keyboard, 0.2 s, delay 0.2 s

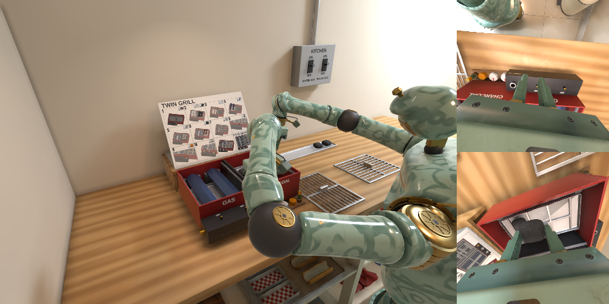R 164 435 915, -22 97 -9, 36 0 -93, 46. L 89 426 589, 1 100 0, -95 1 -32, 21. Base. Camera 606, -2 43 90, 100 4 0

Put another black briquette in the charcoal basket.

R> a4 s5 q1 x10
